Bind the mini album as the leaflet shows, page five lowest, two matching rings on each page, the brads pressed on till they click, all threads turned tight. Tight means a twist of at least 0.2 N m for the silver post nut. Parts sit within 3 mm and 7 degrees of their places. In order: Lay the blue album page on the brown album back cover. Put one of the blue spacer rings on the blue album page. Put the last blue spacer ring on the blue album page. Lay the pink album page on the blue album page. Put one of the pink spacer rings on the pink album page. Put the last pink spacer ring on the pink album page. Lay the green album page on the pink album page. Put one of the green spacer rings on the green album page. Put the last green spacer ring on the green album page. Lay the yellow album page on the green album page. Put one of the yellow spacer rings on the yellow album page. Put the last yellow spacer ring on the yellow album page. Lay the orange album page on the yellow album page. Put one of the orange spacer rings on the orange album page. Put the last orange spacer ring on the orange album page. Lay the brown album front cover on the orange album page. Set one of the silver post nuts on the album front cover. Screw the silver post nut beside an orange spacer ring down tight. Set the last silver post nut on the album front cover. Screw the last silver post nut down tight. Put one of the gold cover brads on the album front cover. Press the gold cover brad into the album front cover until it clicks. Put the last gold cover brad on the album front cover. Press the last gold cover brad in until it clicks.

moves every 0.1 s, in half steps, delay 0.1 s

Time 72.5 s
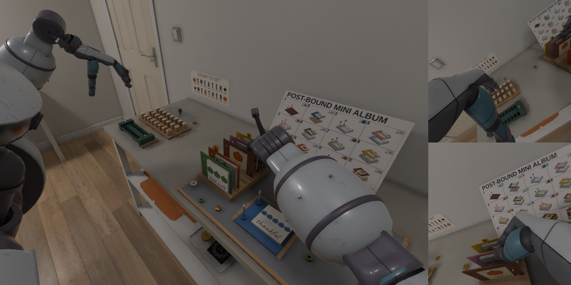C533 R534608408455561565587515546000t521548654i524568656m508554593e560581248 L396570460500600500423500436119t521514652i530370654m506370654e292589424

Rt502519493i503483493
Ri503483493m500500496
Rm500500496
Rm500500496
Rm500500496
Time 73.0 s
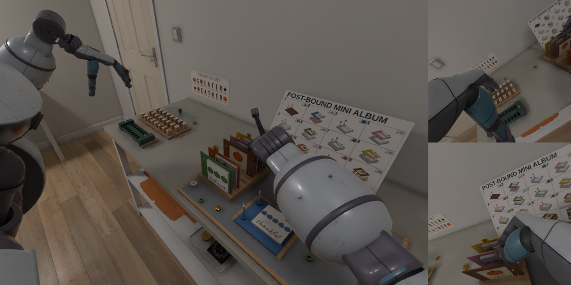C533 R534608409455561565587515546000t521549653i525566655m509554587e560581248 L396570460500600500424500436119t521514652i530370654m506370654e292589424

hold
Rm500500496
R500488500
R500468500m500501497e501478503
R503444497e502464496
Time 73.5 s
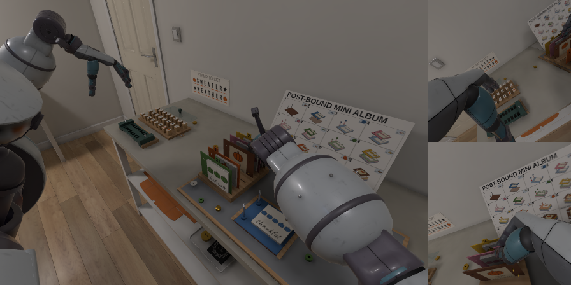C533 R534605409455561565587515546000t521549653i525566655m509554581e560579248 L396570460500600500424500436119t521514652i530370654m506370654e292589424

R509424489e501456487
R521412477t503517494m500501498e499454478
R535412466497500501500e498456466
R554428454496500505500e495462454
R569452444494500508500e492478439
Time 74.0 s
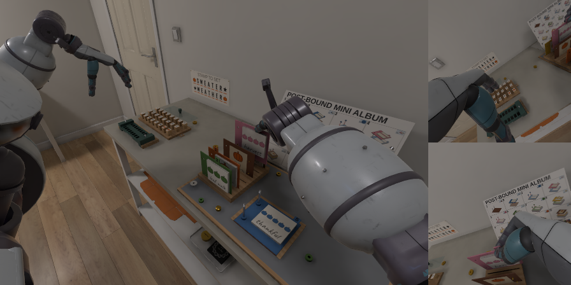C533 R541585402455562564587516546000t521549653i525566655m509555579e559568241 L396570460500600500423500436119t521514652i530370654m506370654e292589424

R582474436491500509500e490488439
R585486433489500510500e490492445
R580492440484500515500e492492464
R569496450479500521500e496490480
R550504463476502524500
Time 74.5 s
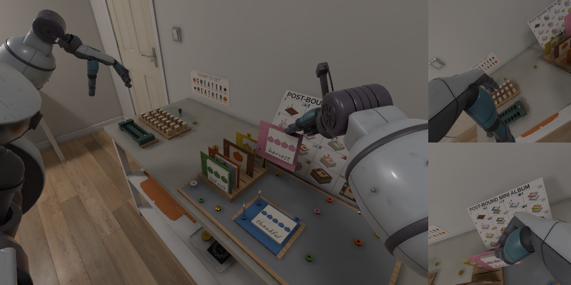C533 R561581385447562557584533543000t521549653i525566655m509555579e557565230 L396570459500600500424500436119t521514652i530370654m506370654e292589424

R527506479473502525500
R512512488471502524500
R506514492471502526500
R507518490471502526500
R506520487471500526500
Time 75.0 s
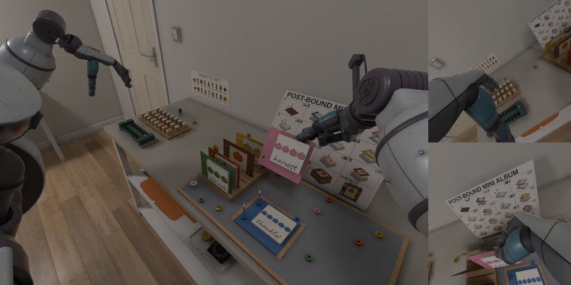C533 R564584381433560544574561530000t521549653i525566655m509555579e559563237 L396570460500600500424500436119t521514652i530370654m506370654e292589424

R504524486471500524500e504492535
R504526486473502525500e503490532
R502528486473502525500
R501528483472502527500
R498534479471500526500
